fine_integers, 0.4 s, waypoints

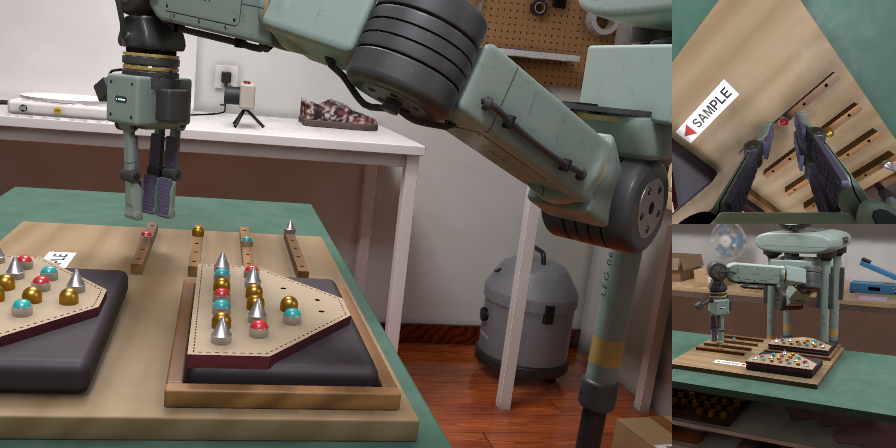R 751 -96 77, 0 0 -100, -67 -74 0, 26. Camera 671 789 258, -16 -96 -21, -99 15 9
75085,-9569,7712,-29310,11307,40,2583

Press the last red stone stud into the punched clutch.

75087,-9487,7029,-29309,11317,24,2585
